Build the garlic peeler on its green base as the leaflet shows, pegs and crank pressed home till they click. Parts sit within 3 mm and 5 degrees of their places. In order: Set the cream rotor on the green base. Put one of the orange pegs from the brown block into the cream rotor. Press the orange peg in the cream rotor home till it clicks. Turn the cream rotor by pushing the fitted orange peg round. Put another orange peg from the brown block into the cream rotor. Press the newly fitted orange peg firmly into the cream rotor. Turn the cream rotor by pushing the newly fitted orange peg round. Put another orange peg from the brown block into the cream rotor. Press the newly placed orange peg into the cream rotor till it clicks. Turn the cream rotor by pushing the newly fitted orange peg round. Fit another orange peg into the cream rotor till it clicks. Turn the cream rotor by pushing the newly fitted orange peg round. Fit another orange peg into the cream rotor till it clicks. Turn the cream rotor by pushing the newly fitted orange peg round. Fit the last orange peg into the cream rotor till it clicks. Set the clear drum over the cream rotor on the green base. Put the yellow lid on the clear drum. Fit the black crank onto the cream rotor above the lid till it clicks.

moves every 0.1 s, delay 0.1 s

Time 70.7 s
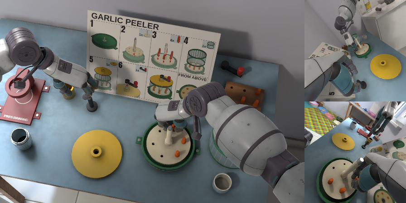C565 R522831374515599497407516534002t521546654i530567655m505569655e597742280 L445809394500600500400500509032t522468653i530416654m506415654e324759342

Rt501506498i499496499m501498499
Rt501512496i499493497m501498498
Rt501513496
Ri500493497m500496498
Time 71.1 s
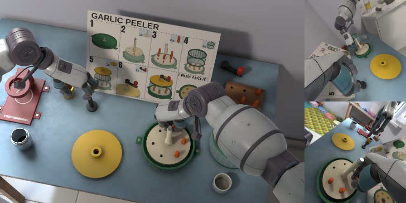C565 R522831374515599497407516534000t521547653i530566654m506570655e597742280 L445809394500600500400500509032t522468653i530416654m506415654e324759342

Rm500495498
hold
Rt501511496m501494497
R502500499500500506500
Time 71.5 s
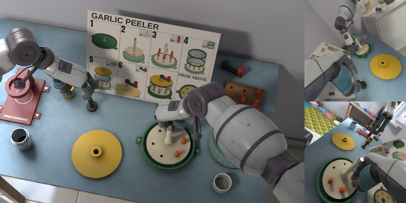C565 R522831374515599497407516534000t521548652i530564654m506570655e597742280 L445809394500600500400500509032t522468653i530416654m506415654e324759342

R505500499501500513500t501512496
R509501499501500517500i499494498m500493497
R509500500502500517500t502514496i499493498m500492497
R506501500501500512500t502514495i499493497m500492496
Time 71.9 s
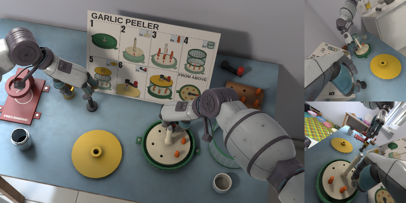C565 R523831374496600498406497534000t521549652i530563654m505570655e599743274 L445809394500600500400500509032t522468653i530416654m506415654e324759342

Rt502515495i500492496m501494497
Ri500492496m501493497
hold
R500500500t501509497i499497499m501494498
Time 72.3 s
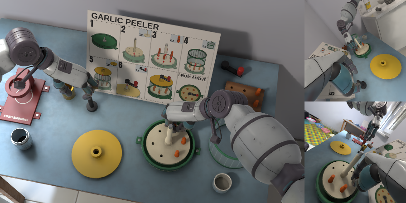C565 R524831374491600499406492534000t522550652i530561653m505570655e599744273 L445809394500600500400500509032t522468653i530416654m506415654e324759342

hold
R501501498502500503500i499495499e503498496
R504502497506501508500t502510497
R506504496507501510500t502511497i500494498m501493497
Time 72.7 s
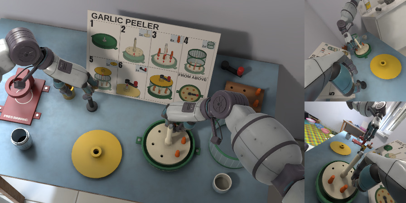C565 R524831374487599502407487534000t521549652i530562654m506571656e600744271 L445810394500600500400500509032t522468653i530416654m506415654e324759342

R505507497505501507500t502513495i499493497m501492496
R502510499502500503500t503515494i499493496
R501513500t503516494i499492496
R500513501
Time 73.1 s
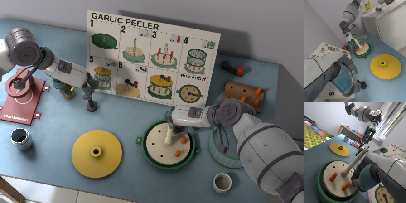C565 R525833373480598507408479533000t520550652i530561653m506570655e599746267 L445809394500600500400500509032t522468653i530416654m506415654e324759342

R501511500
R501507500
R501503499
R500500499
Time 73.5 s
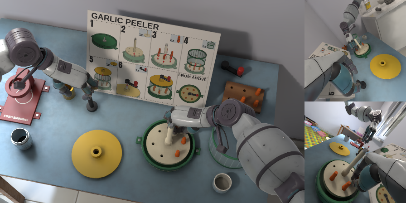C565 R525834373480598507408479533000t520550652i530562653m506571655e599747268 L445809394500600500400500509032t522468653i530416654m506415654e324759342

hold
R500501500
hold
hold
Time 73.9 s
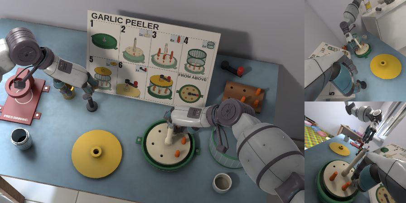C565 R525834373481598507408479533000t520550652i530562653m506571655e599746268 L445809394500600500400500509032t522468653i530416654m506415654e324759342

Rt502513496i499494498m500493498
Rt501505499i500498499m500497499
R500501499t500499500i500500499m501500500
Ri500501500m501501500
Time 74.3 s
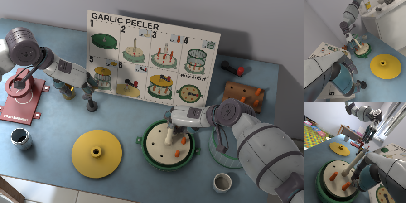C565 R525834373481598507408480533000t520549653i530562653m505572655e599746267 L445809394500600500400500509032t522468653i530416654m506415654e324759342

Rt500499500i500501500
Ri500502500m500500499
Rt501498500i500504500m500502499
Rt501494500i500511501m500505499
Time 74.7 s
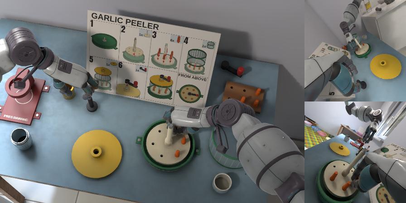C565 R525834373481598507408480533001t519547653i530563652m505575655e599746267 L445809394500600500400500509032t522468653i530416654m506415654e324759342

Rt502489501i500519502m500509499
Ri500521502m501508499
Rt501493500i499519501m501505498
Rt500496500i500505501m500500499
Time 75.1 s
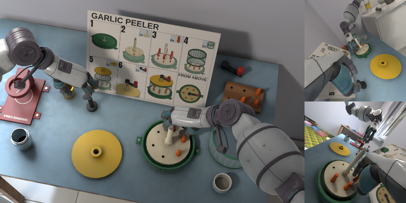C565 R525834373481598506408480533027t521537653i530585654m506584654e599746267 L445809394500600500400500509032t522468653i530416654m506415654e324759342

Rt500497500i500496500m500497500
Rt500497500m500496501
R500500500i500496500
R500494500i500498500
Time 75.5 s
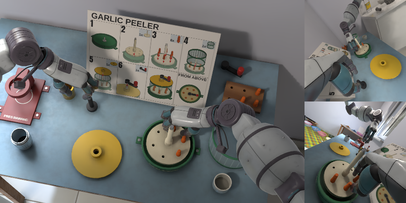C565 R525834373481598506408480533027t521534653i530582654m506581654e599746267 L445809394500600500400500509032t522468653i530416654m506415654e324759342

R500488500
R501483500t500501500
R501483500
R504485502
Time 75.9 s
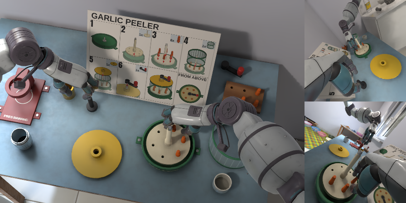C565 R525828373481598507408480533026t521534653i530581654m506581654e601744267 L445809394500600500400500509032t522468653i530416654m506415654e324759342

R508489504
R511495504
R511499504e501496501
R507501503
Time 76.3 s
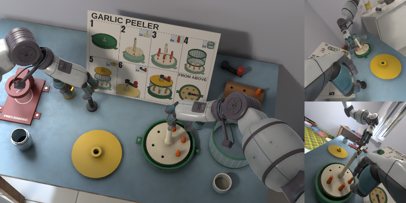C565 R529825374481598506408480533026t521535653i530581654m506581654e601742266 L445809394500600500400500509032t522468653i530416654m506415654e324759342

R503500502
R500500500
hold
hold
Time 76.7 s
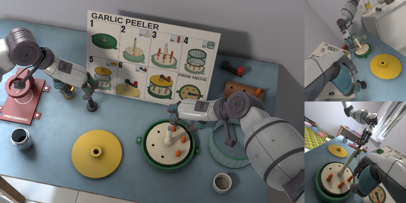C565 R529825375481598506408480533026t521535653i530581654m506581654e601742267 L445809394500600500400500509032t522468653i530416654m506415654e324759342

R492500504499500497500
R484501507498500494500
R480505506498500493500
R484510503498500493500
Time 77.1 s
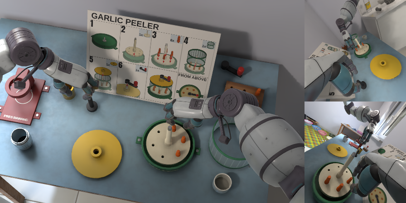C565 R525826377487599505407486534026t521535653i530581654m506581654e600742271 L445809394500600500400500509032t522468653i530416654m506415654e324759342

R491514500497500493500
R499513500498501494500
R508509498499506496500
R516504494499513498500
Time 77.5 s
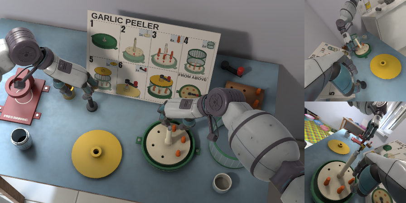C565 R524831376495600502407495537026t521535653i530581654m506581654e599743274 L445809394500600500400500509032t522468653i530416654m506415654e324759342

R522500488500520500500
R524500482500523500500
R521500477501522500500
R515498477501520500500e512477471
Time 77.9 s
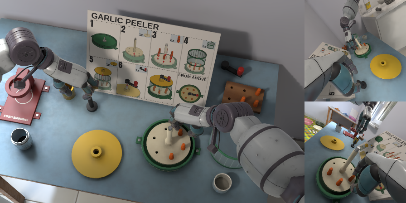C565 R533831370496600503422495562026t521535653i530581654m506581654e604737262 L445809394500600500400500509032t522468653i530416654m506415654e324759342

R508488485500512500500
R503475495500505500500
R503461503500502500500
R508454507500503500500
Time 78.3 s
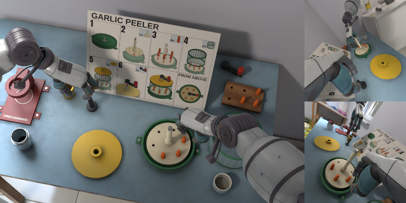C565 R535823367496600503429495571026t521535653i530581654m506581654e607729256 L445809394500600500400500509032t522468653i530416654m506415654e324759342

R524463520499505500500
R540482530498506499500
R550496538498507499500
R552500540499508499500e497503516
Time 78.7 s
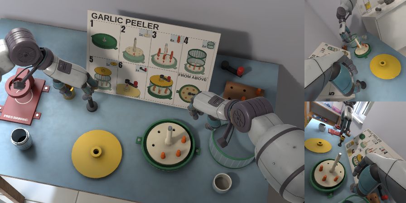C565 R549812377497600502435497576026t521535653i530581654m506581654e608726257 L445809394500600500400500509032t522468653i530416654m506415654e324759342

R552501540499508499500
R552499539499508498500
R550500539499508498500
R549503537500508498500
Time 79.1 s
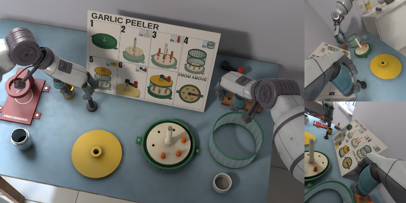C565 R569812392498600500444499583026t521535653i530581654m506581654e606729265 L445809394500600500400500509032t522468653i530416654m506415654e324759342

R539520529500507498500
R526535520500506498500
R512539509e492515514
R504530503
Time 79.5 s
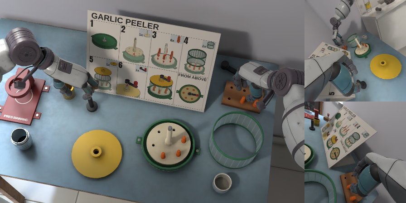C565 R581823401499600499450500587026t521535653i530581654m506581654e602736273 L446810394500600500400500509032t522468653i530416654m506415654e324759342

R500517500501501499500
hold
hold
hold
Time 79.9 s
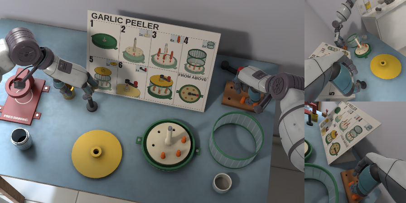C565 R581827402500600500451500587026t521535653i530581654m506581654e601737274 L445809394500600500400500509032t522468653i530416654m506415654e324759342

hold
hold
R500504500i500499500m500498500
R500510500t500504500i500496500m500495500
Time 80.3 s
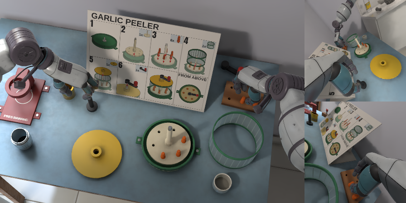C565 R581828402500600500451500587026t521535653i530581654m506581654e601737274 L445809394500600500400500509032t522468653i530416654m506415654e324759342

R500516499i500496500
R500518500i500495500m500495500
R501517500t500503500i500495500m500495500
R500514500t500503500i500495500m500495500
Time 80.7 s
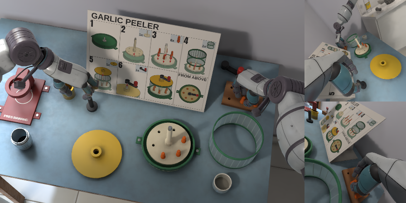C565 R581834402500600500451500587015t521539653i530575655m506574655e599741275 L445809394500600500400500509032t522468653i530416654m506415654e324759342

R500508499t500503500i500495500m500495500
R499503500t500503500i500495500m500495500
Rt500504500i500495500m500495500
R500498500i500495500m500495500
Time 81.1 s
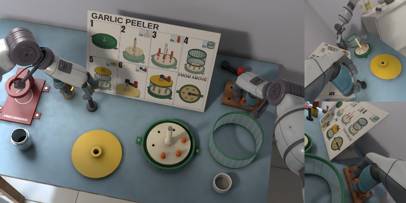C565 R581836401500600500451500587006t522543653i530569655m506568655e599742275 L445809394500600500400500509032t522468653i530416654m506415654e324759342

R500489500500499500500t500499500i500499500m500499500
R500477500500498500500t500504499i500497499m500498499
R496461499501495501500t501510497i500495497m500497497
R489454494501491501500e510480491
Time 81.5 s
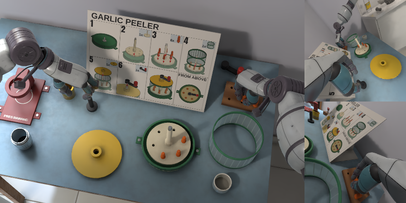C565 R581828401500600501449499586002t522544653i530566654m506567655e601739274 L446809394500600500400500509032t522468653i530416654m506415654e324759342

R471464485502487502500t500509497m500497498e509483488
R453482477502484503500t500509497i500496498m500496498e507491487
R442496471502482503500t500510497i499494498m501495498
R441500470502481503500
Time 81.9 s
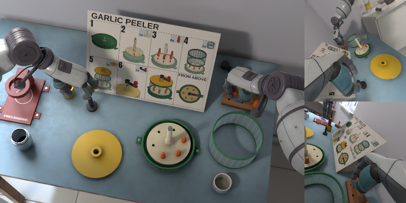C565 R565819393497600504432495573000t522547652i530565653m506567654e604734268 L445810394500600500400500509032t522468653i530416654m506415654e324759342

R440499470502481504500t500510497m501494497
R440500470502481504500t500511497i500494498m500493497
R439502470502481504500e498505499
R441503471502482504500
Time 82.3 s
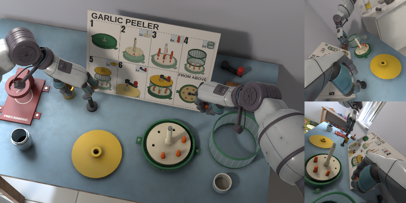C565 R541818382493600506416490553000t522547652i530564653m505567654e604736266 L445809394500600500400500509032t522468653i530416654m506415654e324759342

R448511474501484503500
R457523478501486502500t499511496i499493498m501492497
R474528487501490502500
R490526495500494502500t499507498i500496499m501494497
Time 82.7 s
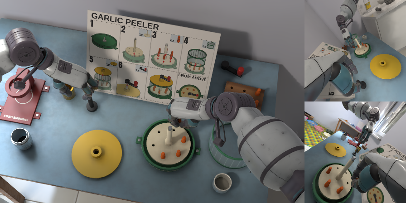C565 R524825373489599507408487536000t522547652i529564654m505567655e601741267 L445809394500600500400500509032t522468653i530416654m506415654e324759342

R499517499m501494497
hold
Rt499509497
Rt499508497
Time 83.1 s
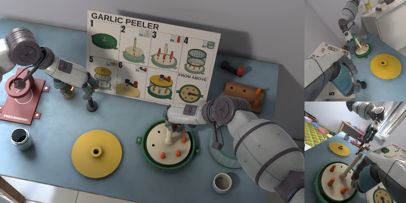C565 R524829373487599506407486534000t522546653i530563654m506567655e600744268 L446809394500600500400500509032t522468653i530416654m506415654e324759342

hold
R499501501498500499500t499510497
R498501503494500497500m500493497
R496500504493500496500i499496499
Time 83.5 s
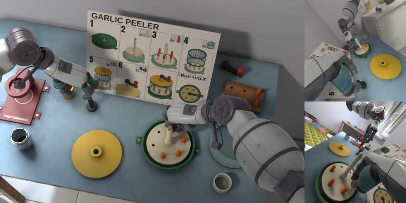C565 R523830373489599503407489535000t522546653i530564654m506567655e600744270 L446809394500600500400500509032t522468653i530416654m506415654e324759342

R497500503494500497500t499511496i499495498m501492496
Rt498510497
hold
R500500500i500496498
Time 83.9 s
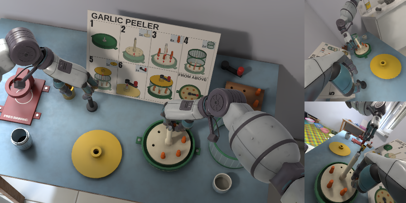C565 R523830374492600498407493535000t522546653i529563654m506566655e599744273 L445809394500600500400500509032t522468653i530416654m506415654e324759342

hold
hold
R500502500501500499500
R500503500
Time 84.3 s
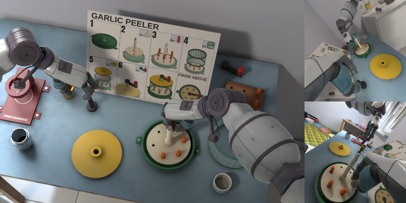C565 R523830374492600498407493535000t522546653i530563653m506566655e599744273 L445809394500600500400500509032t522468653i530416654m506415654e324759342

R500504499501500499500
R500505500
R500507500
R501510500
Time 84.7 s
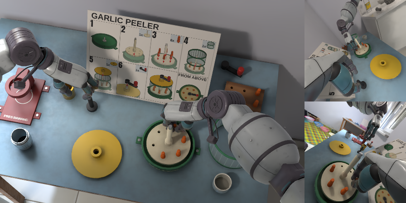C565 R523832374493600499407493535000t522546653i530563653m506566655e598745273 L445809394500600500400500509032t522468653i530416654m506415654e324759342

R501511500t498512496
R501514500t498514495i500495498m501491496e498502502
R501512500t499516494i500494498m501491495
Rt499517494i499493498m501490495
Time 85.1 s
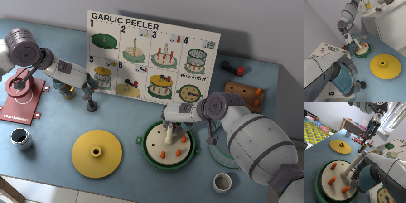C565 R523834374493600500407493535000t522547652i530563653m506566655e598745274 L445809394500600500400500509032t522468653i530416654m506415654e324759342

R501504499t501516494i499491496m500492496
R500500499i499491496m500492497
hold
R500500500
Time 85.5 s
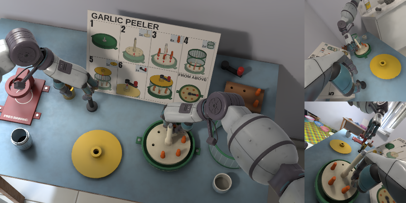C565 R523834374493600499407494535000t522548652i530561653m505567655e598745273 L445810394500600500400500509032t522468653i530416654m506415654e324759342

hold
hold
Rt501510497i500497499m501493497
Rt500505498i500498499m500496498
R500501499500498500500t500501500i500499500m500499500
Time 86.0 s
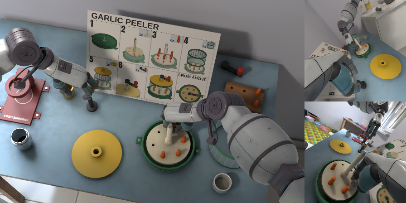C565 R523833374493600499407494535000t522547652i530562653m505567655e598745273 L445809394500600500400500509032t522468653i530416654m506415654e324759342

Rt500500499i499500500m500501500
Rt500499500i500501500
Ri500501500m500501500
Rt500499500i500502500m500501500
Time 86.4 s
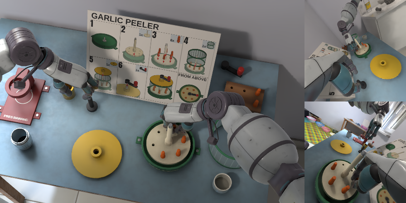C565 R523834374493600499406493534000t522545652i530562653m505569655e598745274 L445809394500600500400500509032t522468653i530416654m506415654e324759342

R499500500t500496500i500507500m500505500
R498500501t500491501i500516501m501512499
R497499502t500490501i500522501m501514499
R497499502i499518501m501510499
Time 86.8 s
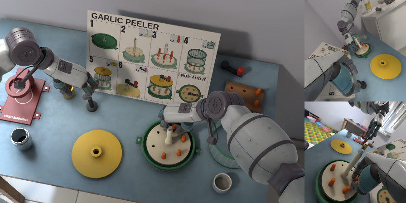C565 R522833374493600499406494533021t522538653i530577654m506580654e598745274 L445809394500600500400500509032t522468653i530416654m506415654e324759342

R499496504t500497500i500505501m500502500
R503494507499500499500i500498501m500498500
R510493507499503499500i500495500
R516497501500510499500m500498500
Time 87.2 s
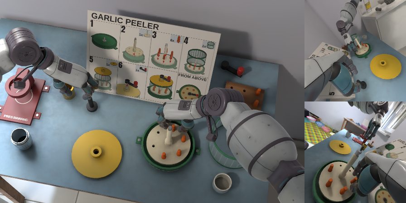C565 R523831376494600498406495535027t522535653i530582655m506582654e598745275 L445809394500600500400500509032t522468653i530416654m506415654e324759342

R521500493500517499500i500499500
R524500484500521500500
R523500479500523500500
R519500477501522500500
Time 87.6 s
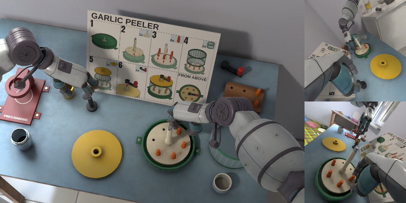C565 R532831372494600499419495558026t522535653i530581655m506581654e603739264 L446809394500600500400500509032t522468653i530416654m506415654e324759342

R511494481501516500500
R505482490501508500500
R503467499500503500500
R505454505500502500500e507477495
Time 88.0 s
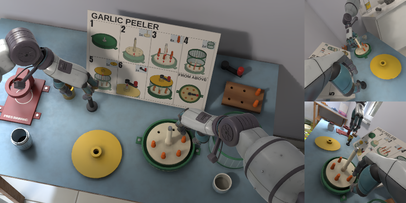C565 R535825367494600502429495570026t522535653i530581655m506581654e606732256 L445809394500600500400500509032t522468653i530416654m506415654e324759342

R518457513499503499500
R535473525499505499500
R549491535499506499500
R554500539499506499500
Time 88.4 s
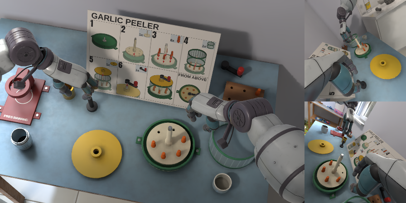C565 R547813375495600501433496574026t522535653i530581655m506581654e608727257 L445809394500600500400500509032t522468653i530416654m506415654e324759342

R554501540499507499500
R553501539500507498500
R553499538500507498500
R553500538500507497500e494506524
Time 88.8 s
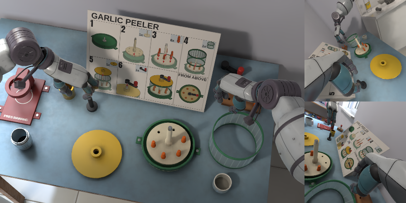C565 R569813391497600500440498580026t522535653i530581655m506581654e605730264 L445809394500600500400500509032t522468653i530416654m506415654e324759342

R554500538500508497500e492506527
R554501539500507497500e490508530
R548509534500506498500e488512530
R535528525500505498500e486517527
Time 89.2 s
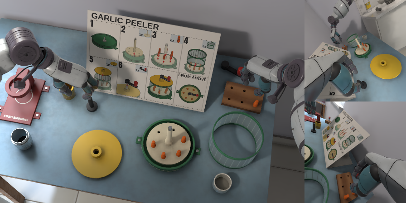C565 R590813406498600500448499585026t522535653i530581655m506581654e602734276 L445809394500600500400500509032t522468653i530416654m506415654e324759342

R520539514500504498500e487519519
R509535507e490515511
R503525501
R499512499
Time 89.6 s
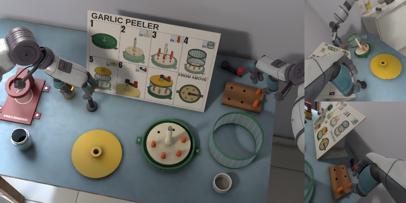C565 R595827409499600499451500587026t522535653i530581655m506581654e597740282 L445810394500600500400500509032t522468653i530416654m506415654e324759342

R500502499
hold
hold
hold
